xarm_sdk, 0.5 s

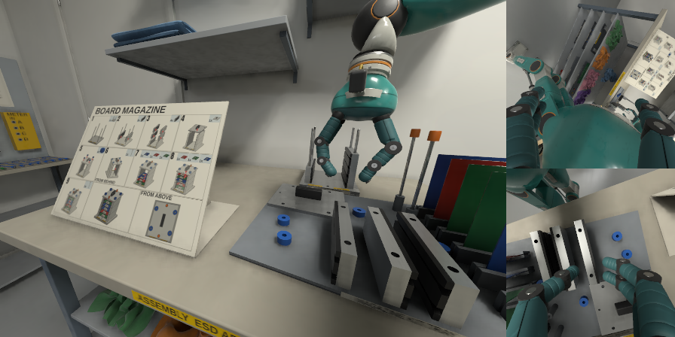R 248 -374 147, -3 26 -96, 99 15 1, 34, tips 0 -26 145, 12 25 147, -12 25 147. L 95 363 85, 40 -71 -58, 61 -27 75, 126, tips 0 75 145, 12 -74 147, -12 -74 147. Base. Head -46 16. Camera 173 -67 228, 67 -69 -28, -72 -70 0
right.set_servo_cartesian([248.1, -373.9, 146.7, 179.2, -15.3, 98.8])
right.set_gripper_position(227)
right.move_thumb(0.0, -25.6, 145.3)
right.move_index(11.5, 25.1, 146.7)
right.move_middle(-11.5, 25.3, 146.9)
left.set_servo_cartesian([94.5, 362.5, 85.1, 127.9, 18.9, 43.4])
left.set_gripper_position(850)
left.move_thumb(0.0, 75.1, 145.4)
left.move_index(11.5, -74.0, 146.5)
left.move_middle(-11.5, -74.1, 146.5)
base.move(0.0, 0.0, 0.0)
head.move(-45.9, 16.1)

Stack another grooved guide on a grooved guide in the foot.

right.set_servo_cartesian([241.0, -350.4, 94.5, 179.0, -15.4, 110.1])
right.set_gripper_position(229)
right.move_index(11.5, 25.5, 146.6)
right.move_middle(-11.5, 25.7, 146.8)
left.set_servo_cartesian([94.3, 362.4, 85.0, 127.9, 18.9, 43.4])
base.move(-0.1, 0.0, 0.0)
